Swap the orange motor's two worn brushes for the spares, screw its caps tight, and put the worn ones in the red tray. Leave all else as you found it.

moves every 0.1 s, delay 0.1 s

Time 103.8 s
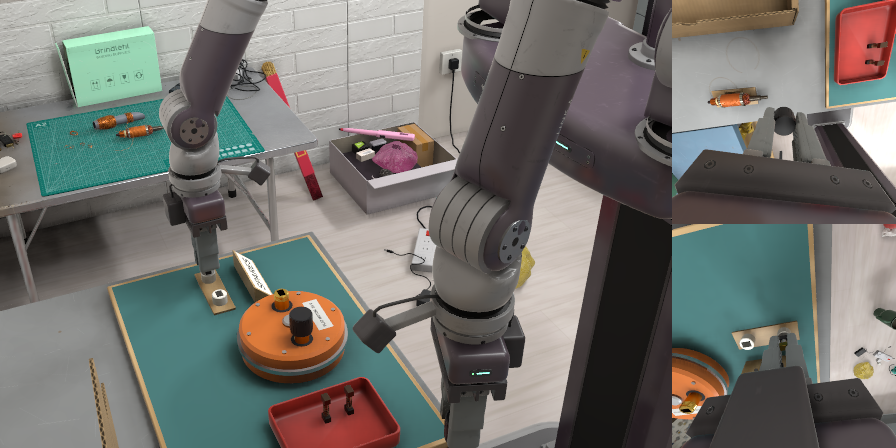C534 R453682490500600500460500592011e490568504 L529655385500600500493500600027e556536408

R500484501
R501473501
R502465499
R509461492
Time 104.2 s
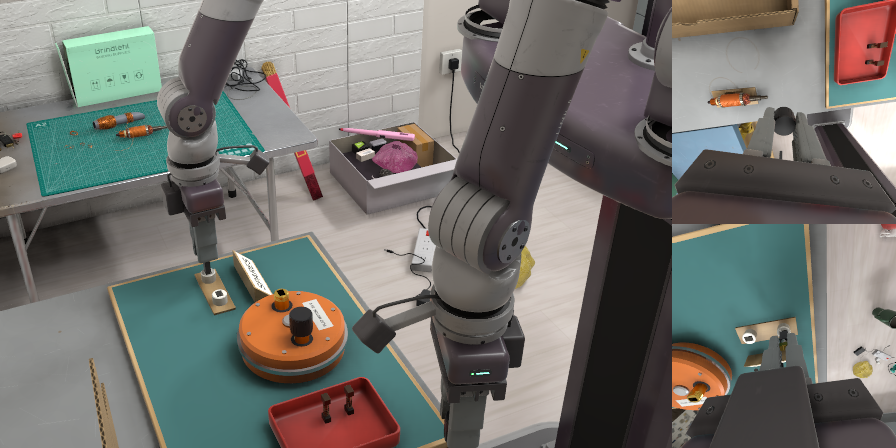C534 R452674490500600500460500592011e493560505 L529655385500600500493500600027e556536408

R519463483
R528475473
R535489466
R538497464
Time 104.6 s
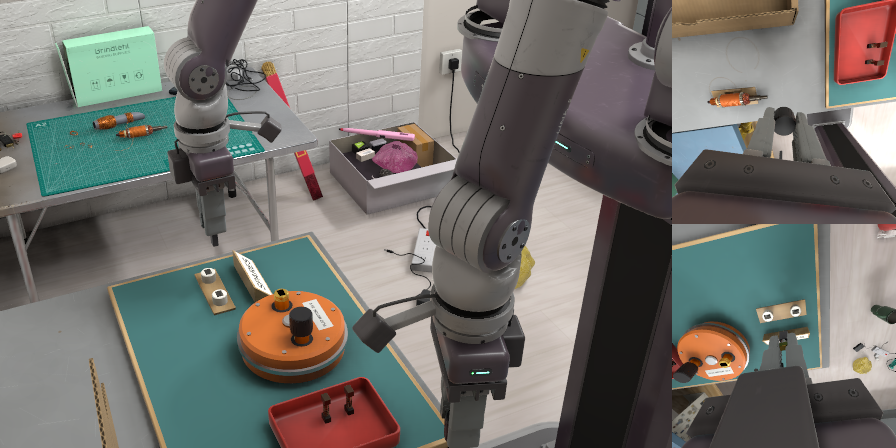C534 R461662481499600500460499592011e500549499 L529655385500600500493500600027e556536408

R539499464
R537500465
R534501468
R524505478499501500500
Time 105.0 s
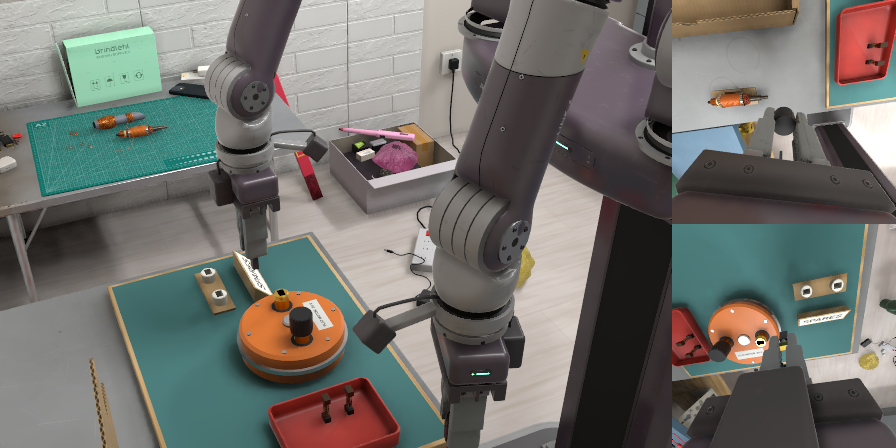C534 R476662466500600501460499592011e509547489 L529655385500600500493500600027e556536408

R514509488
R506508496
hold
hold
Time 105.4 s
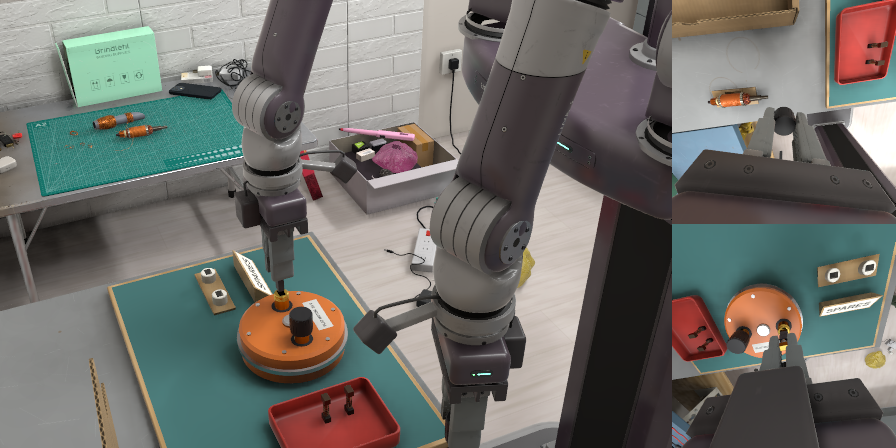C534 R481665461500600500461500592011e510549486 L529655385500600500493500600027e556536408

hold
hold
R501501501
R501503501
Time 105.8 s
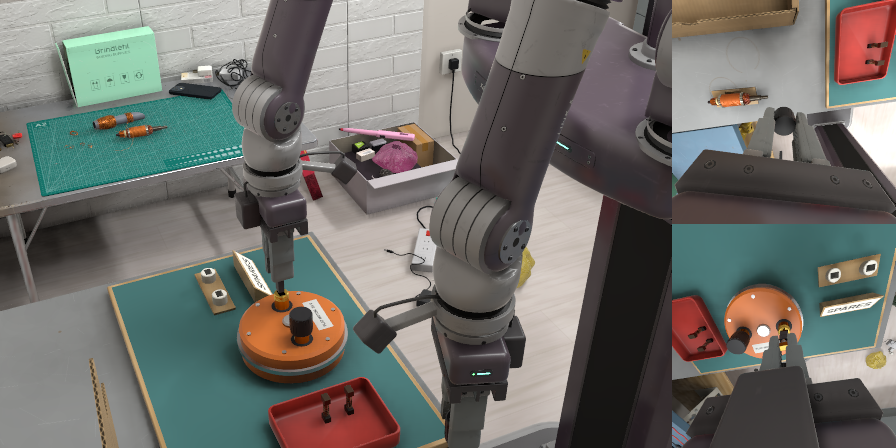C534 R481665461500600500461500592011e510549486 L529655385500600500493500600027e556536408

R501505502
R501505502
R501505501
R501505501
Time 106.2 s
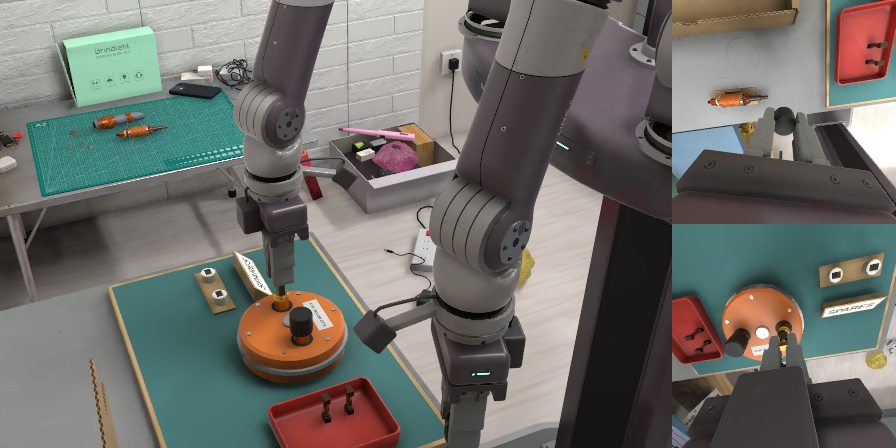C534 R481667461500600500461500592011e510551486 L529655385500600500493500600027e556536408

R501505501
R501504501
R501505501
R501505501
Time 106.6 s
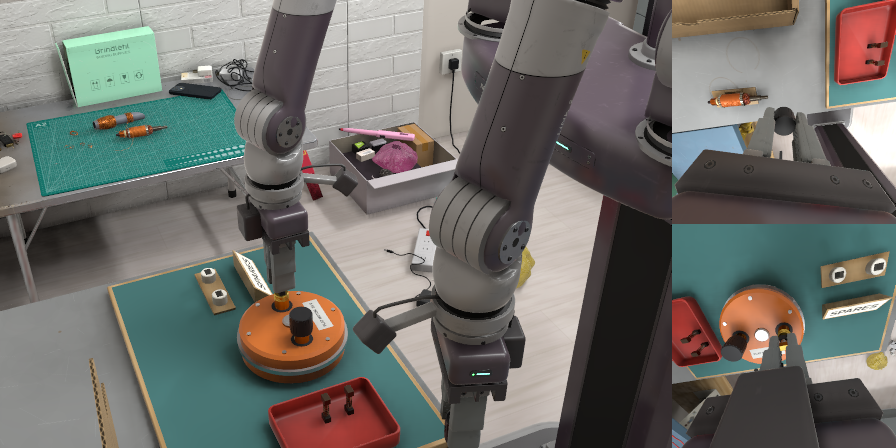C534 R482670461500600500461500592011e509553485 L529655385500600500493500600027e556536408

R500505501
R500503501
hold
hold
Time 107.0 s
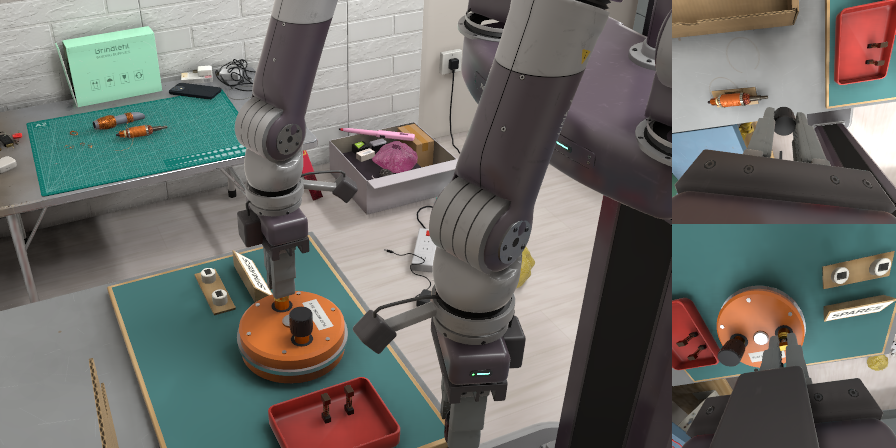C534 R481671461500600500461500592011e509554485 L529655385500600500493500600027e556536408

R501499501500500500515
hold
hold
hold
R501488502 L494499512500502500500
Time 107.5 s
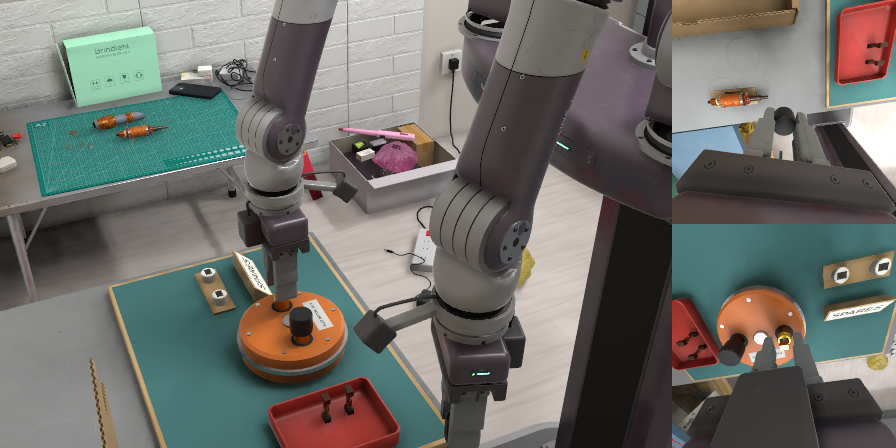C534 R482671461500600500461500592026e509554485 L529655385500600500493500600027e556536408

R500477504 L486500524500504500500
R499473516 L479501536499506500500
R498476531 L474502544500507500500
R496484544 L471501549500507501500
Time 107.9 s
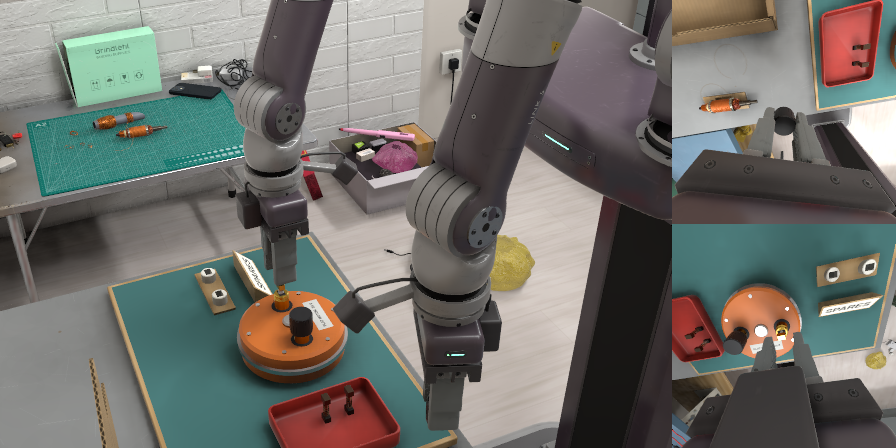C534 R481663465499600500461500592026e510545490 L523656396501600499500501600027e550536416

R495491550 L470501550501508501500
R496496553 L470502550501508501500
R496496553 L470503549501508500500
R496496553 L470502549501508501500
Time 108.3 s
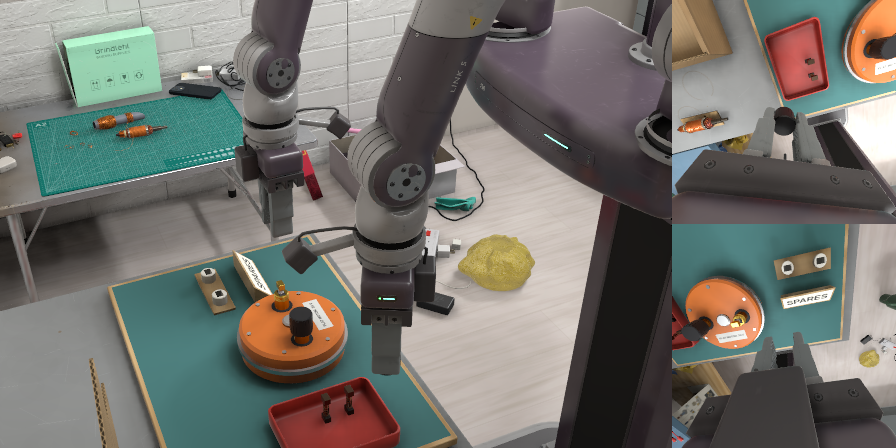C534 R479659486500600499461501592026e507540503 L510657416501600499511501599027e543538429

R496496553 L470502550501508501500
R497497551 L470502549501508501500
R497497547 L470502549501508500500
R497497536 L470502549501508501500
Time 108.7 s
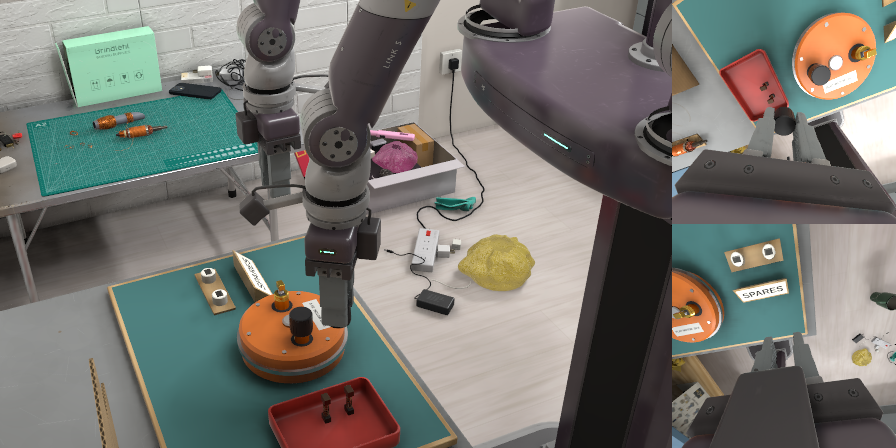C534 R478658507500600499461501592026e505537517 L498658437501600499523501597027e536543441

R499498524 L470502549501508501500
R500499512 L471505546501507501500
L475508541501507501500
L484514527
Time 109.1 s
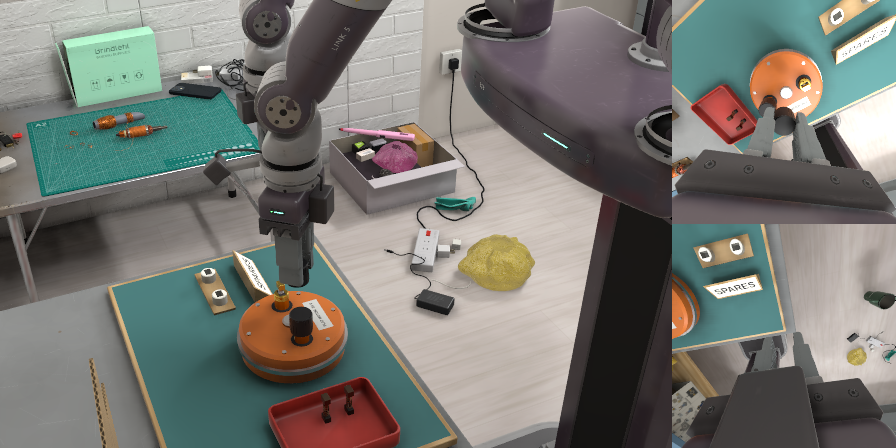C534 R477658516500600500461500592026e504536521 L486660457501600499533500594027e531551453

L492516512500502501500
L498511503
hold
hold
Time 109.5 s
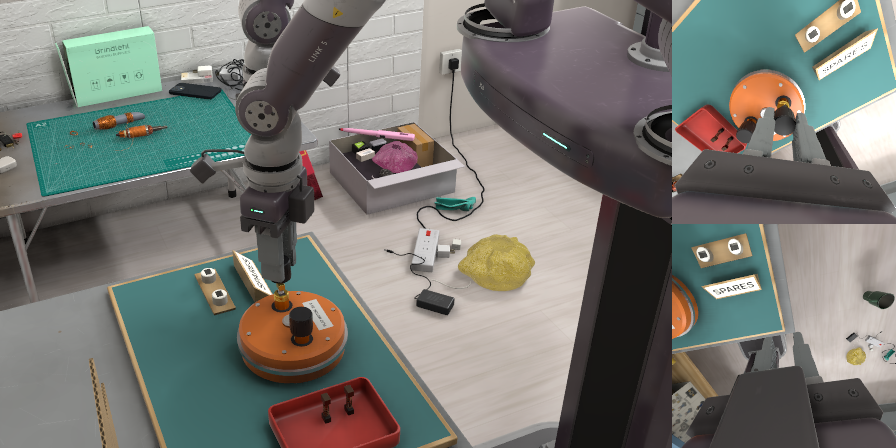C534 R477658516500600500461500592026e504536521 L482666462500600499536501593027e529555455

hold
hold
R501499500
R501499499 L501499498
hold
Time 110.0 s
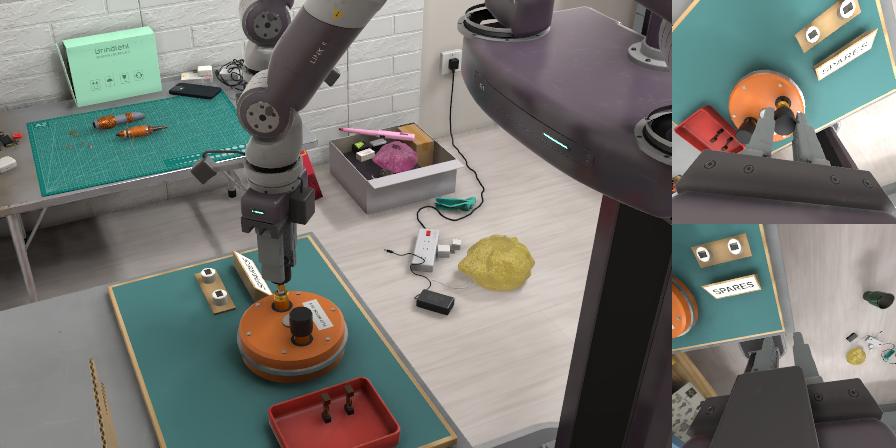C534 R477658516500600500461500592026e504536521 L482666462500600499536501593027e529555455

L501499498
hold
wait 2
L502504500
L502509500
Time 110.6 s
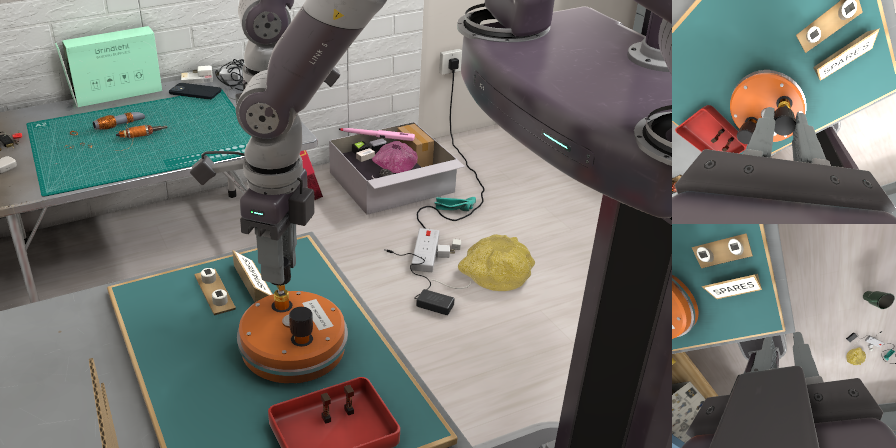C534 R477658516500600500461500592026e504536521 L482666462500600499536501593027e528556455

L501510500501500500500
L501509500
L502510500
L502509500
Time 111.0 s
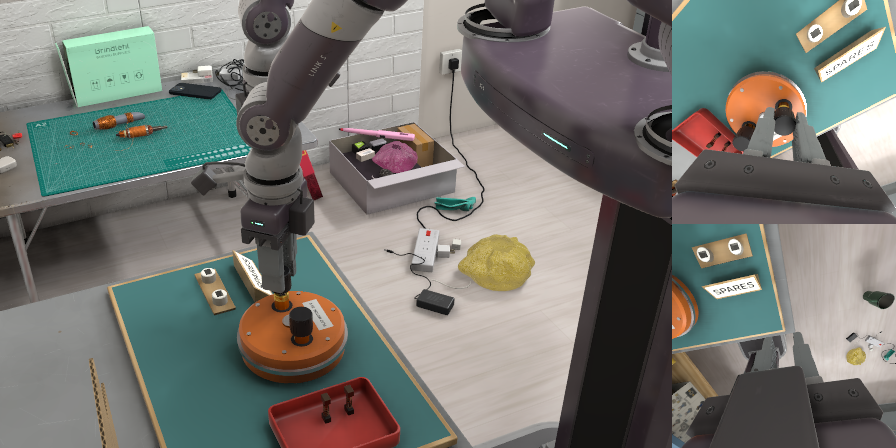C534 R477658516500600500461500592026e504536521 L483670462500600500536500593027e527559455

L501505499
hold
hold
hold
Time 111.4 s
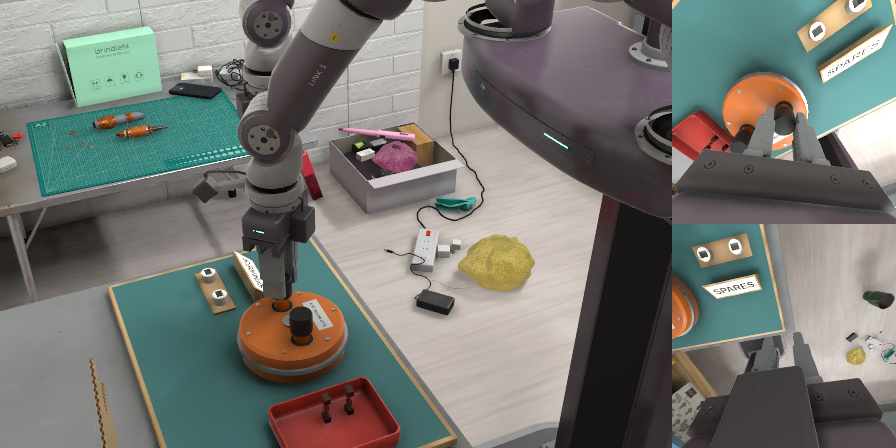C534 R477658516500600500461500592026e504536521 L483672462500600500536500593027e527560455

hold
L501502500500525500500
L501502500500550500500
L501502500500561501500
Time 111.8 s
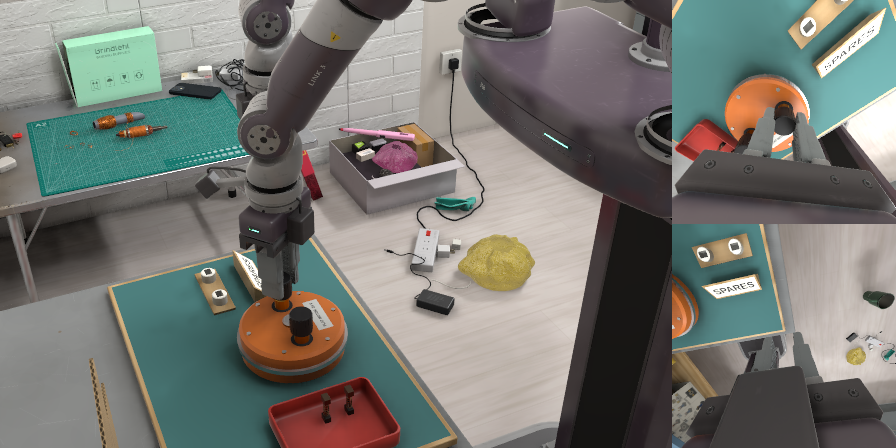C534 R477658516500600500461500592026e504537521 L483672462501600500565500576027e527560455

L501502500500562501500
L501502500499562500500
L501502500499562500500
L501502499500563501500
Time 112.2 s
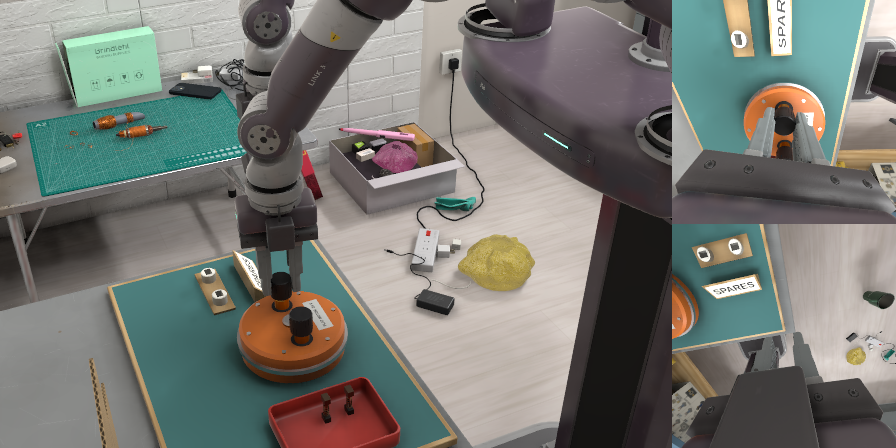C534 R477658516500600500461500592026e504537521 L483672462501600500600499497027e527560455

L501502499500562501500
L501501500499562501500
L500501500500563501500
L500501500500562500500
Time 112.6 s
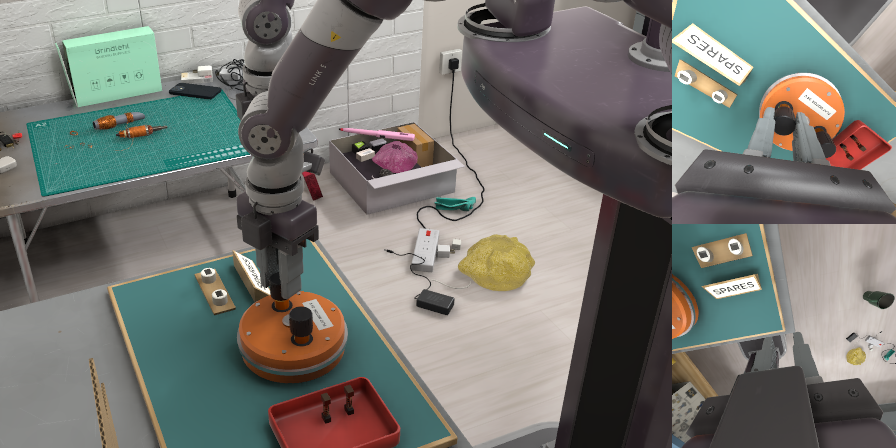C534 R477658516500600500461500592026e504537521 L483672462500600500559500420027e527560455

L500501500499562501500
L500501500500562501500
L500501500500562500500
L500501500499563500500
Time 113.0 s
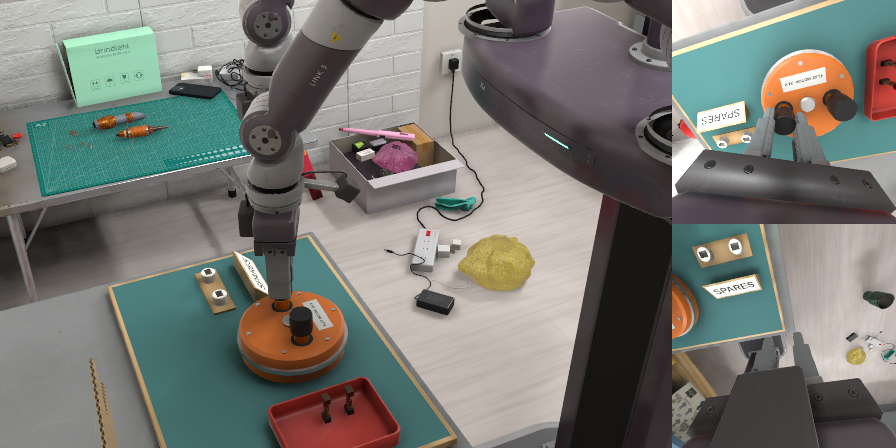C534 R477658516500600500461500592026e504537521 L483672462500600500474500403027e527560455

L500501500500563501500
L500501500500562500500
L500501500499561501500
L501501500499562501500
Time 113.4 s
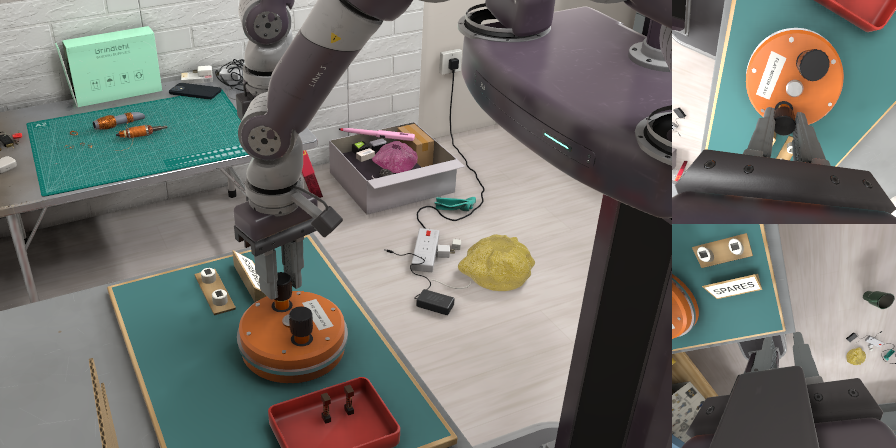C534 R477658516500600500461500592026e504537521 L483672462500600500408500460027e527560455

L501501500499562501500
L501501500500562501500
L501501500499562501500
L501501500499562501500
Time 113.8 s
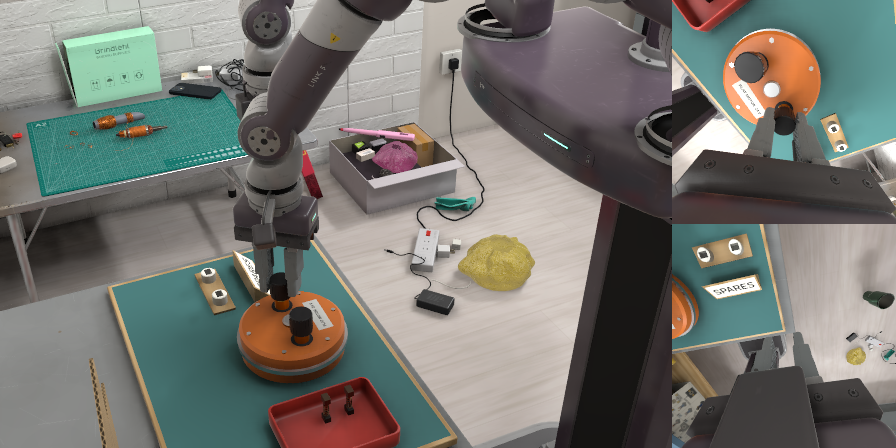C534 R477658516500600500461500592026e504536521 L483672462500600500411500547027e527560455

L501501500500563501500
L501501500500563501500
L501501500500558501500
L501500500500537500500
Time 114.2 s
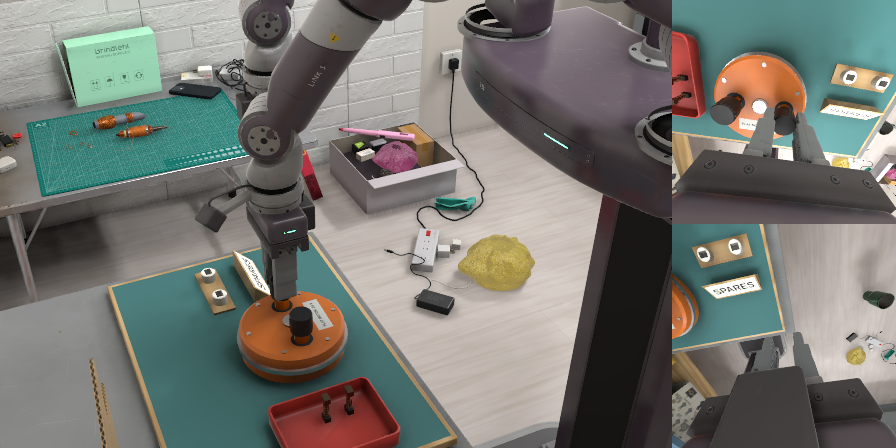C534 R477658516500600500461500592026e504536521 L483672462500600500480500598027e527560455

hold
hold
hold
L501500500500501500510
L501500500500501500509
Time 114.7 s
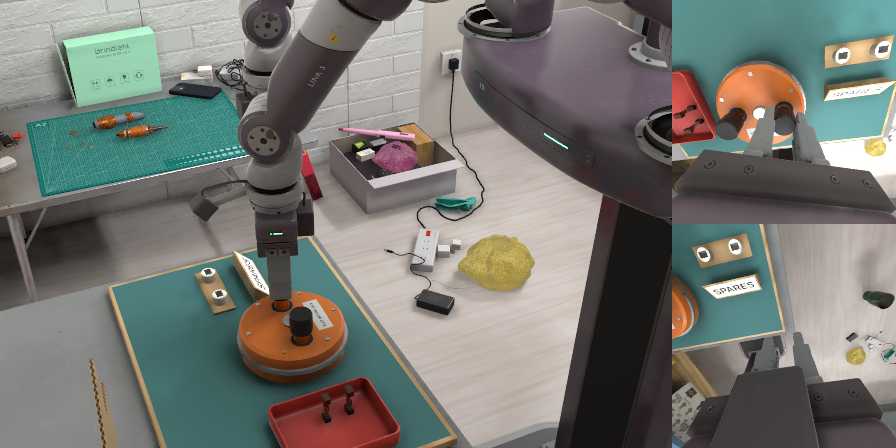C534 R477658516500600500461500592026e504536521 L483672462501600500492500600027e527561455

hold
hold
L501499500500486501506
L501499499500462501500
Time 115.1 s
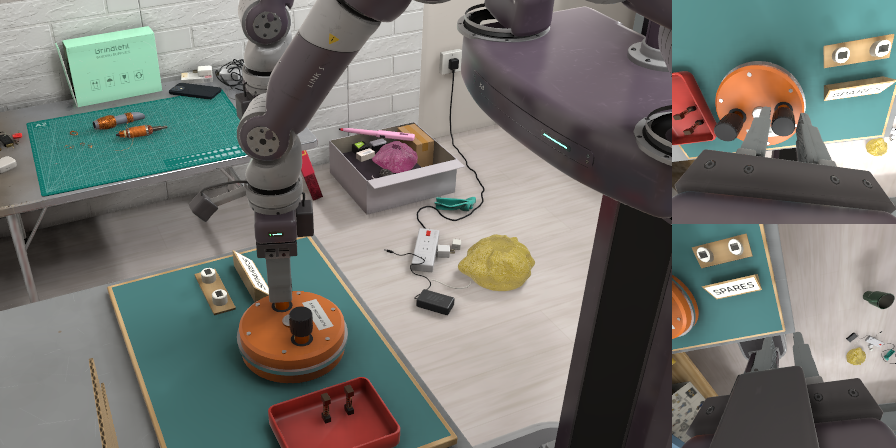C534 R477658516500600500461500592026e504536521 L482672462501600500491500600036e527561455

L501499499500445500500
L501499500501440500500
L501499500501438500500
L502499499500438500500
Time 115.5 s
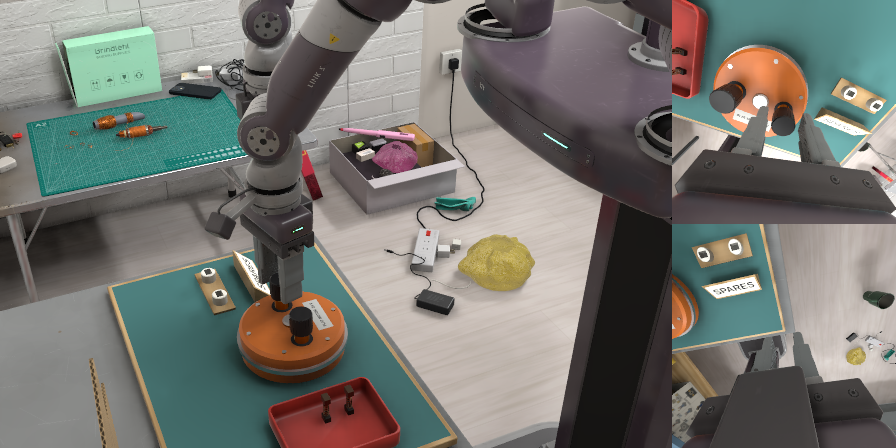C534 R477658516500600500461500592026e504536521 L482672462500600500424500565042e527561455

L502499499500438500500
L501499500500439500500
L501499500500439500500
L501500500500439500500
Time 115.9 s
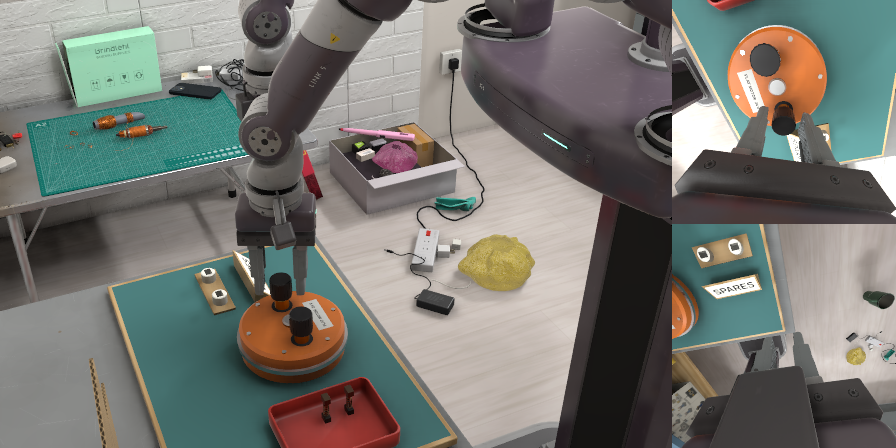C534 R477658516500600500461500592026e504536521 L482672462500600500402500481042e527561455

L501500499500438500500
L501499499500438500500
L501498499501438501500
L502499500501439501500
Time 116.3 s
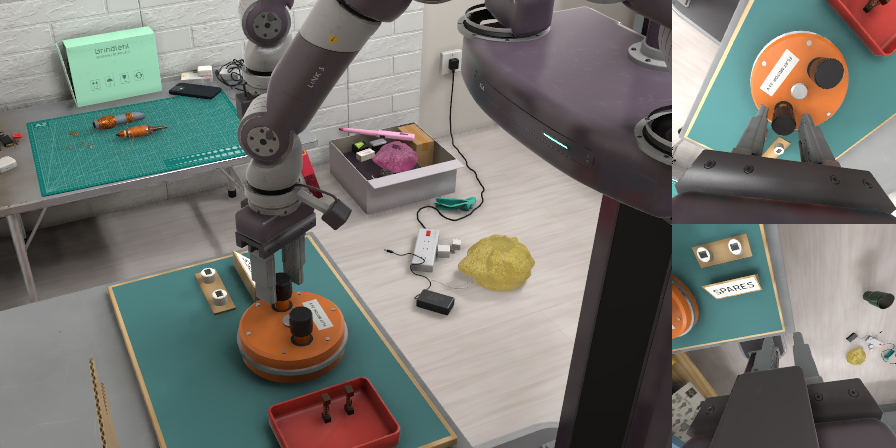C534 R477658516500600500461500592026e504536521 L482672462500600500455500411042e527561455

L502499500500439500500
L502499500500439500500
L501499500501438500500
L501499499501438500500
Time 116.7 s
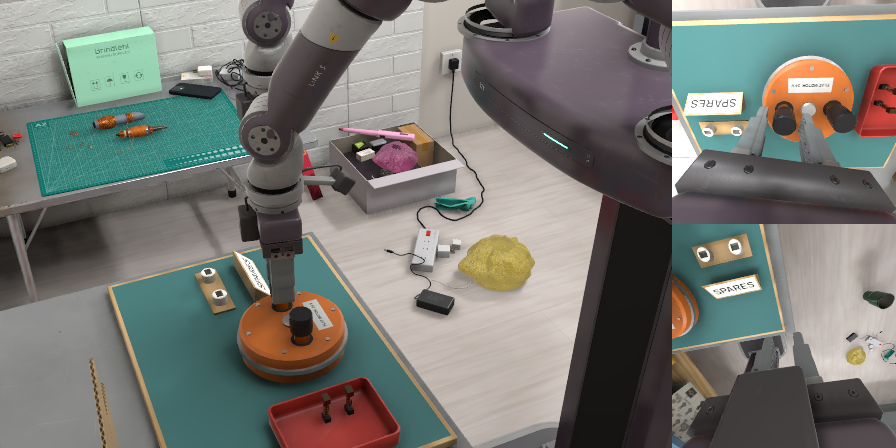C534 R477658516500600500461500592026e504536521 L483672462500600499541500409042e527561455

L501499499500438500500
L501499500500439500500
L501499500500439501500
L501499499500439501500
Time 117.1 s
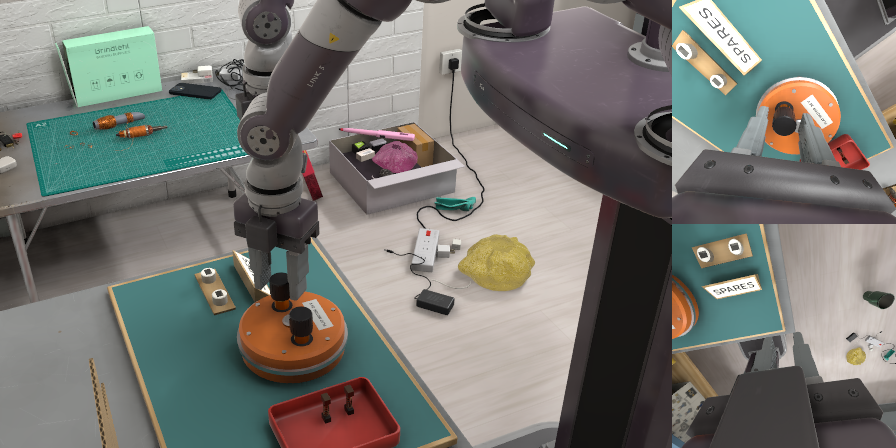C534 R477658516500600500461500592026e504536521 L482672462501600500597499476042e527561455

L501499499501439500500
L501500500501439500500
L501500500500438500500
L502499500500439501500
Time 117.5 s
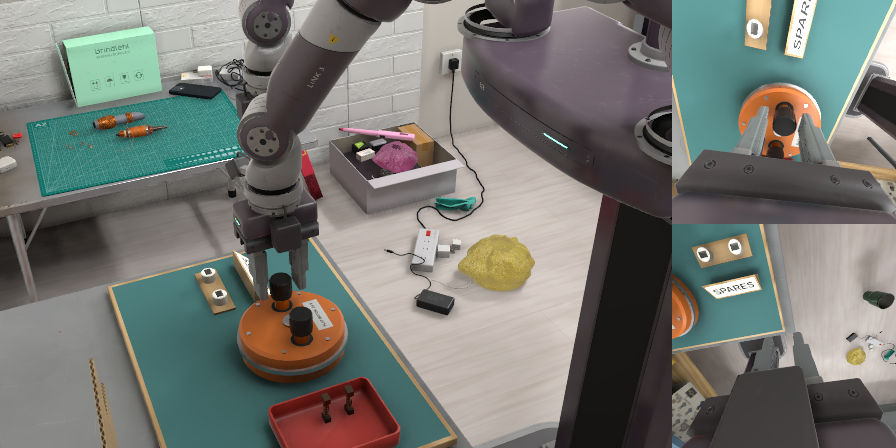C534 R477658516500600500461500592026e504536521 L482673462501600500579499561042e527561455

L502499500500453501460
L501499499500476500460
L501499499500493500463
hold
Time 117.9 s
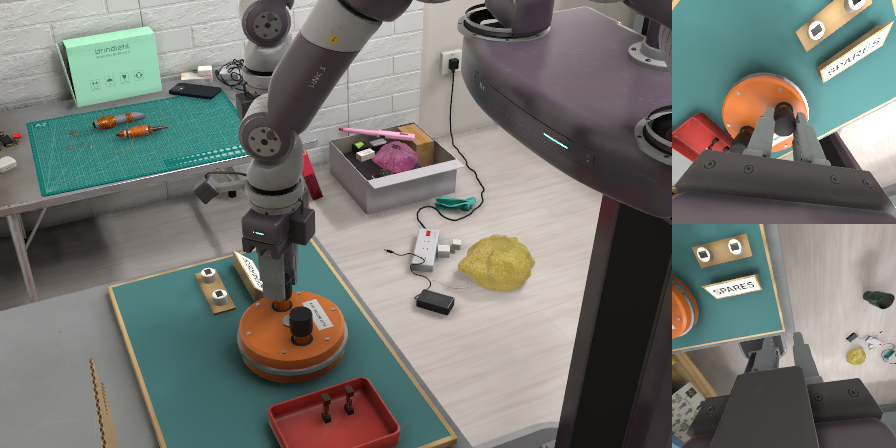C534 R477658516500600500461500592026e504536521 L482673462500600500536500593027e527561455

L501499500500514500500
L501499500500538500500
L501499500500555500500
L501499500500561500500
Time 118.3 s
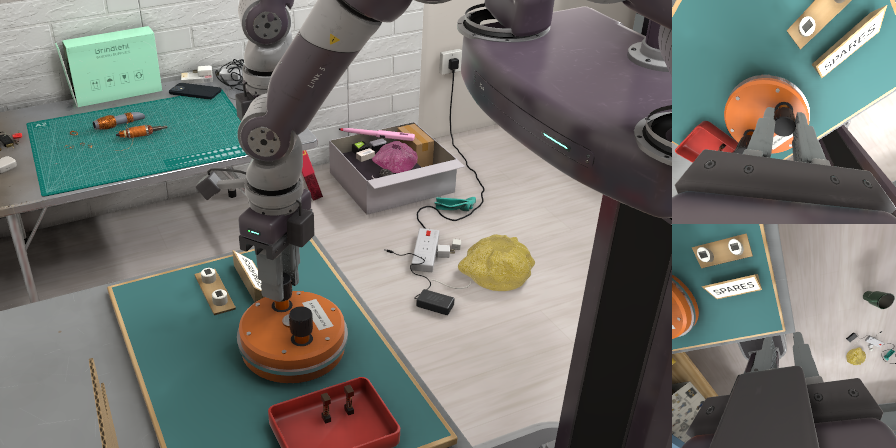C534 R477658516500600500461500592026e504536521 L483673462500600500566500575027e527561455

L501499499500562500500
L501499499500561500500
L501499499499562501500
L501499499499562501500
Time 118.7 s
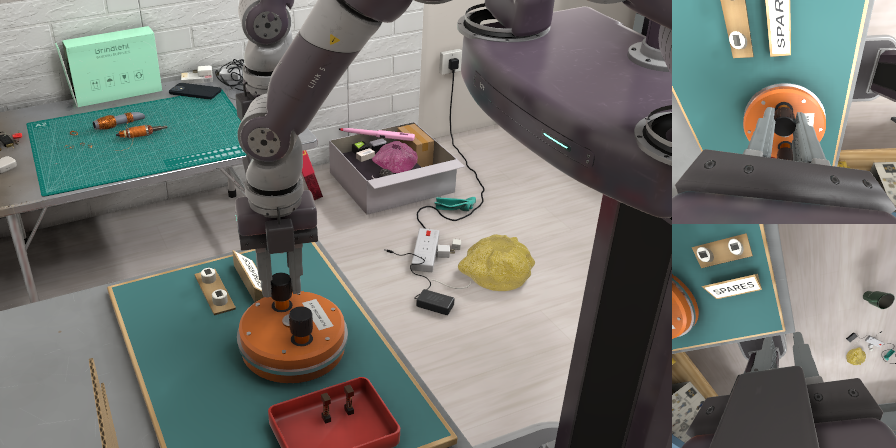C534 R477658516500600500461500592026e504536521 L483673462501600500600499495027e527561455

L501499499500561500500
L500499499500561500500
L500499499499562501500
L500499500500562501500
